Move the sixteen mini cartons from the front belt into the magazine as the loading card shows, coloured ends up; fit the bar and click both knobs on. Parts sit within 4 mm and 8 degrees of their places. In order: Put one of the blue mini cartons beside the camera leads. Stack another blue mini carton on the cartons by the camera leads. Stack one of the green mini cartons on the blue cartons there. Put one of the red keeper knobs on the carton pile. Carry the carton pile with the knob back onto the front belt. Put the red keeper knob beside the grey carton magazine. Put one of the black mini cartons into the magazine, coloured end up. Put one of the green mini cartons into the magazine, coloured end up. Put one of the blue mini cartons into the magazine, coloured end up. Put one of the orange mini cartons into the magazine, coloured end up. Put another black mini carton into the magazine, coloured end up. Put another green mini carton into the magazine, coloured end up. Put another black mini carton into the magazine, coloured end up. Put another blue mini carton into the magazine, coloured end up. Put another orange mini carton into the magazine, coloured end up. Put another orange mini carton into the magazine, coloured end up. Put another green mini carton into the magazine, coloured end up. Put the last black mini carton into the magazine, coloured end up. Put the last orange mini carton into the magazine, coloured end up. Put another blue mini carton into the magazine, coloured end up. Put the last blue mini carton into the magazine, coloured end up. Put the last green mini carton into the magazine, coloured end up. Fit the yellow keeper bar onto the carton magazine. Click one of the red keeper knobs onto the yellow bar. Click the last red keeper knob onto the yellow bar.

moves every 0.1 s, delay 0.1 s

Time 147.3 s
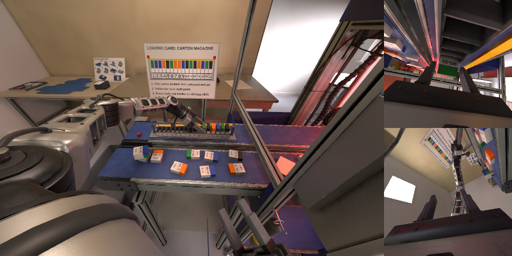C538 R520583282459474588453588504057e594591185 L515610388576564496505500600056e432553334 E536538

L496472495501500501500e485481498
Re502500502 L506471484503499502500
L521478473505498503500
L535489465507498505500
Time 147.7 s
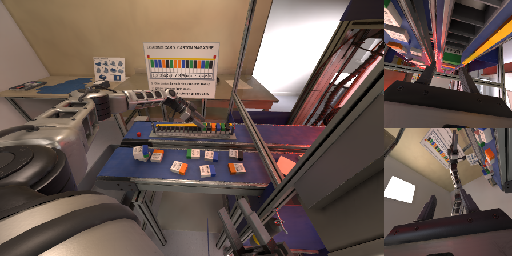C538 R520582282459474588453588504057e595591185 L515599385576565498504498600056e427546333 E536538

L542499459507500507500
L545501457506502508500
L543503455503505511504
L540506453498510515500e546486514
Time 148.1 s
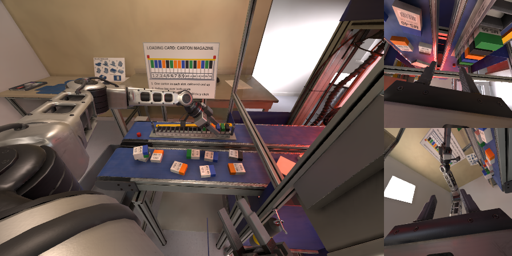C538 R520582282459474588453588504057e595590185 L531597368569572505505488599056e430541335 E536538

L532515459495512517500
L521525471493511514497
L510528483494508509500
L504520493497504504500
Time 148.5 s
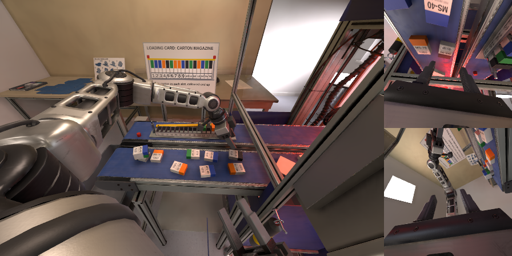C538 R520582282459474588453588504057e595590185 L545603352552585492522496598059e448538340 E536538

L501511498499501501500
hold
L500501501
hold
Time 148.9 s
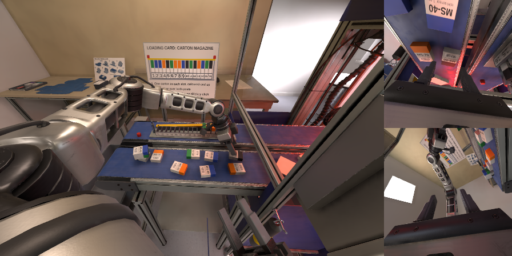C538 R520582282459474588453588504057e595590185 L546609350548587487525500597057e452541340 E536538

hold
L503507499
L506515499
L508519499500499500500
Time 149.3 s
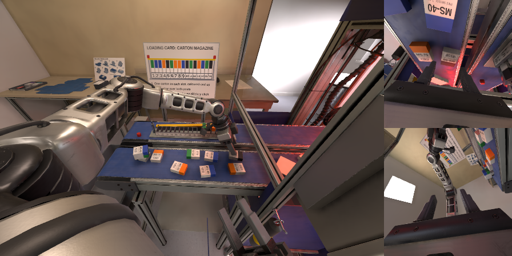C538 R520582282459474588453588504057e595590185 L546610350549586487525500597057e453542340 E536538

L508518500
L506517500e510506499
L505514500
L503508500
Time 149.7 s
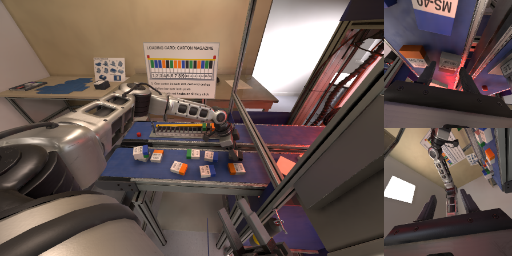C538 R520583282459474588453588504057e595590185 L549618350549586488524500597057e457546339 E536538

hold
hold
L500500500500499500481
hold
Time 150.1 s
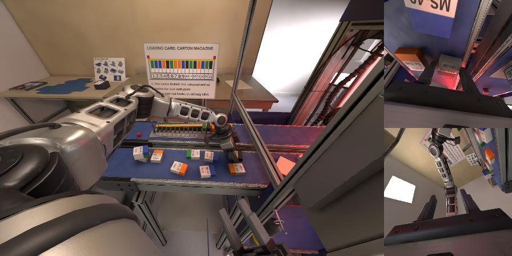C538 R520583282459474588453588504057e595590185 L550620350549586488524500597057e458547339 E536538

hold
L500500500500500500492
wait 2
L500486500
L497472500500501500500
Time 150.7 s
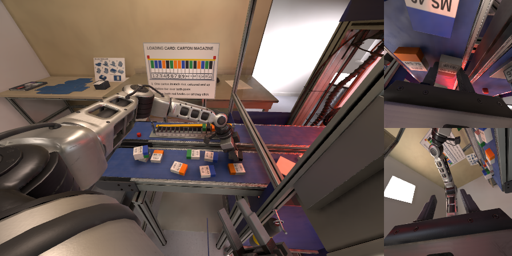C538 R520583282459474588453588504057e595590185 L550620350549586488523500597043e458547339 E536538

L482464497500504500500
L463466493500506500500
L449470492500508500500e449482496
L442476491500510500500
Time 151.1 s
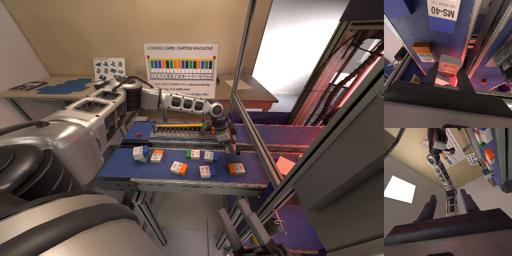C538 R520583282459474588453588504057e595590185 L543607348548587486527500596043e448541339 E536538

L439482490499511501500
L437485490499510501500
L436487491499510500500
L436489491500510500500
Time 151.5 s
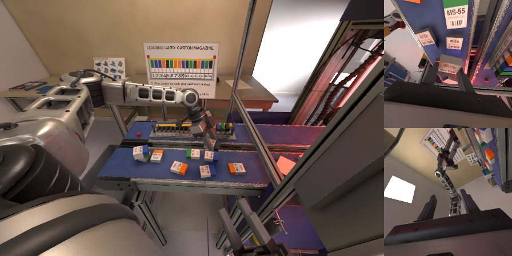C538 R520582282459474588453588504057e595590185 L517598345546587480541500591043e425537333 E536538

L436493491500510500500
L436495492499509500500
L435498492499508501500
L434501492499508501500
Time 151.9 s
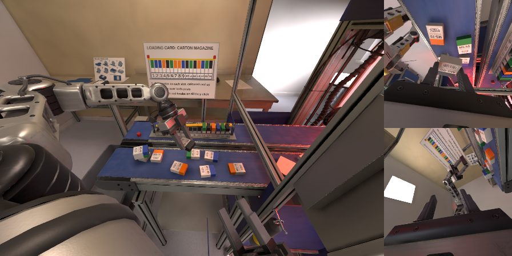C538 R520582282459474588453588504057e595590185 L490594341543586474552499585043e405537320 E536538

L434504493499508501500
L435507494500507500500
L436509494500507500500e479504463
L436512494500506500500e483505465
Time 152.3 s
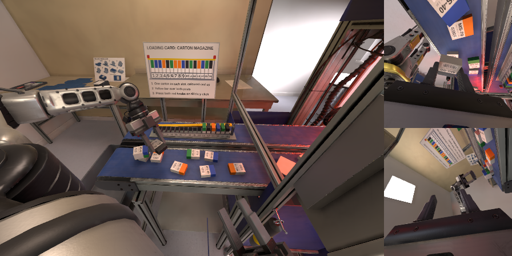C538 R520582282459474588453588504057e595590185 L463595338540587470561500579043e391538304 E536538

L437514495500506501500e487504471
L438517495499505501500
L443522496499504501500
L451526497500504500500
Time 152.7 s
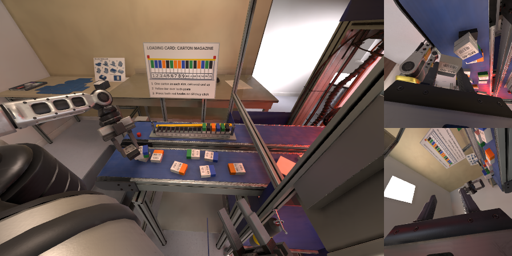C538 R520583282459474588453588504057e595590185 L436601336537586466567500574043e385539291 E536538

L470529498
L488530499
L499523500
L500513500
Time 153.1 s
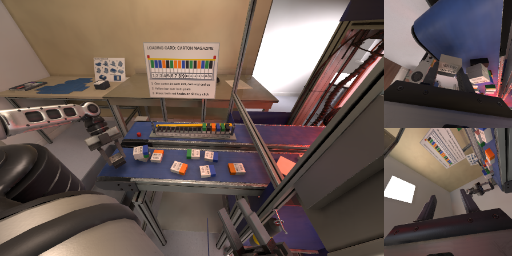C538 R520582282459474588453588504057e595590185 L423613335536586465570500571043e385539290 E536538

L500505500
hold
hold
hold
hold
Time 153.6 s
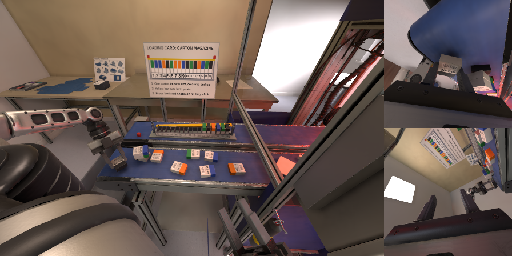C538 R520582282459474588453588504057e595590185 L423617335536586465570500571043e385539291 E536538

hold
L501499501
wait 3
L500507499
L500513499
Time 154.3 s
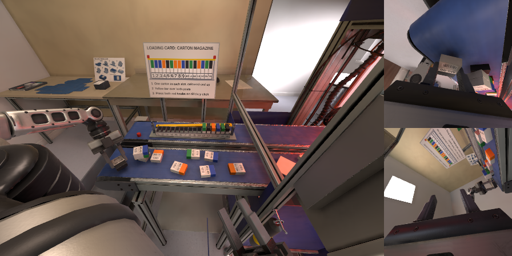C538 R520582282459474588453588504057e595590185 L423616335536586465570500571043e385539291 E536538

L499511499
L500504500
hold
hold
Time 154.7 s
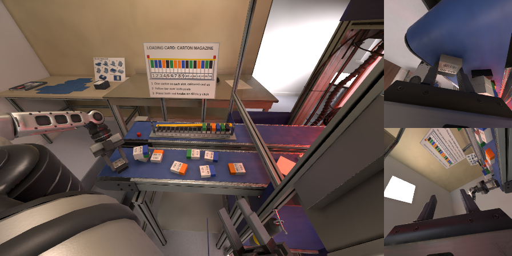C538 R520582282459474588453588504057e595590185 L423620335536587465570500571043e386539293 E536538

L498498500500492500500e497502492
L496496501500483500500
L495496501500475500500
L494499502500472500500e493503475
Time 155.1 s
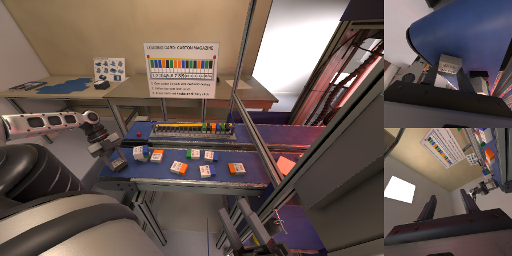C538 R520582282459474588453588504057e595590185 L422619335541587471557500582043e385539289 E536538

L494502502500476500500
L495504501500483500500
L497503500500491500500
hold
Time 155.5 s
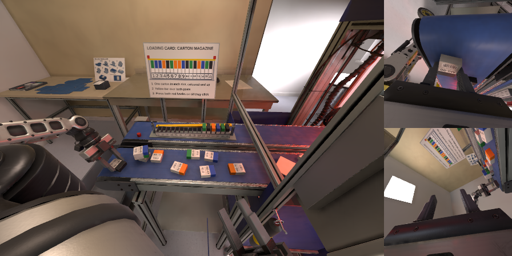C538 R520583282459474588453588504057e595590185 L420620336548587485529500596043e382540281 E536538

hold
L500500500500500500514
hold
hold
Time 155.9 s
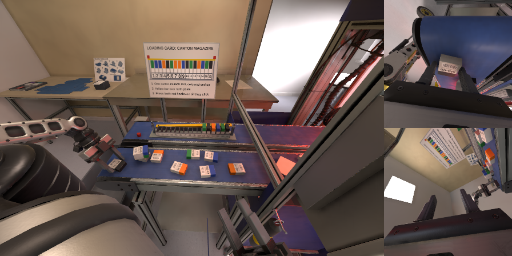C538 R520583282459474588453588504057e595590185 L419620336548587486528500596057e382540280 E536538

hold
L499498501
L497487501
L496474501500500502500
L501466499503501511500
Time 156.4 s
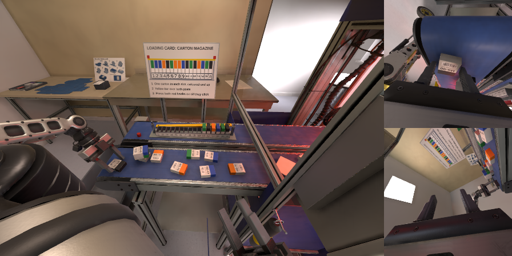C538 R520583282459474588453588504057e595590185 L419618336548587486528500596057e382540279 E536538

L509466496505501522500
L517475494508501535500e501480502
L520486493512501545500e505484522
L516491496515501550500e511491546
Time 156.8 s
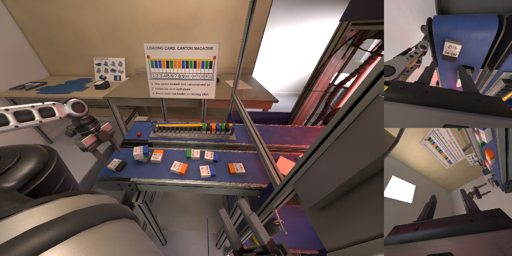C538 R520583282459474588453588504057e595590185 L422605335519598492529502596057e382533276 E536538

L509494499516500549500e521503566
L501504503514499538500
L496516504510499525500
L495519502505500513500
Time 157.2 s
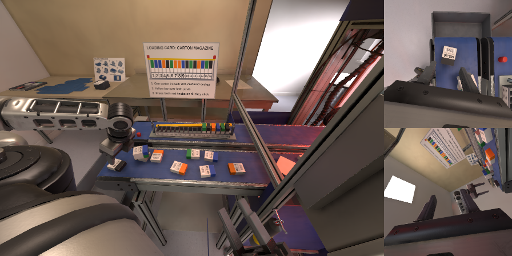C538 R520582282459474588453588504057e595590185 L426603334455588513529501596057e388532298 E536538

L497515501
L498508500
hold
hold
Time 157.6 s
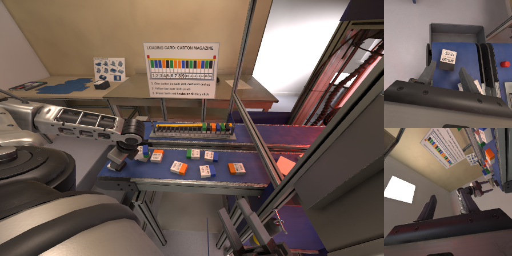C538 R520582282459474588453588504057e595590185 L425609334445582517528500596057e392535305 E536538

hold
L498507500
L495514501
L494518502
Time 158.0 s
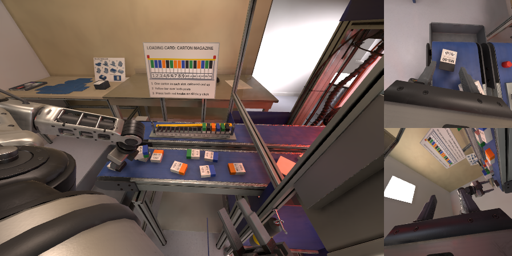C538 R520582282459474588453588504057e595590185 L424611334445582516528500596057e392535305 E536538

L494518502
L494517501
L495514501
hold
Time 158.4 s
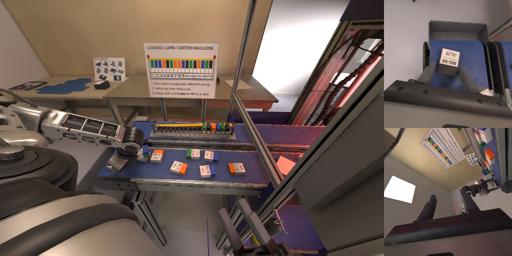C538 R520582282459474588453588504057e595590185 L421619335445582516528500596057e393536307 E536538

L499502500
hold
L500500500500499500483
hold
L501500500500500500500
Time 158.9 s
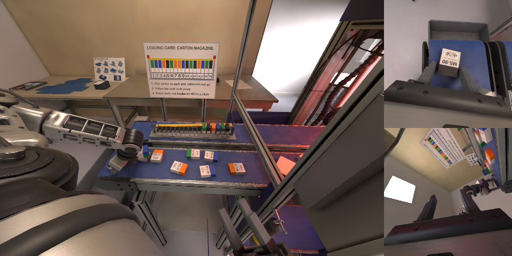C538 R520582282459474588453588504057e595590185 L421620335445582516528500596045e394536307 E536538

L500500500
hold
L500500500500500500495
L500500500
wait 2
L500487500
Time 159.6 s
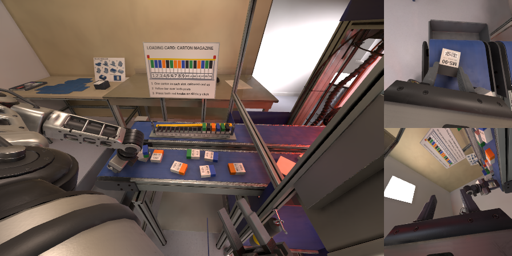C538 R520582282459474588453588504057e595590185 L421620335445582516528500596043e394536307 E536538

L502472501500500498500
L512461506499501491500
L524457513498503482500
L537459520498503474500e490498480
